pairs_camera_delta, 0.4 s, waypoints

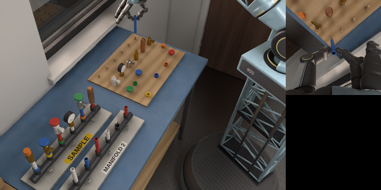R -43 -443 1683, -7 67 74, -96 15 -23, 8, tips 0 -16 175, 30 107 171, 0 15 177, -30 101 174. Base. Camera 1154, 2 -66 -75

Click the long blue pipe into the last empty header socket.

position x=-7 y=+37 z=-77 rotation rx=+0.0 ry=+0.1 rz=+0.0 grip=-8 thumb thumb_x=+0 thumb_y=+27 thumb_z=-14 index index_x=+0 index_y=-4 index_z=+2 middle middle_x=+0 middle_y=-42 middle_z=-26 ring ring_x=+0 ring_y=-1 ring_z=+1 | base forward=+0 left=+0 turn_left=+0.0
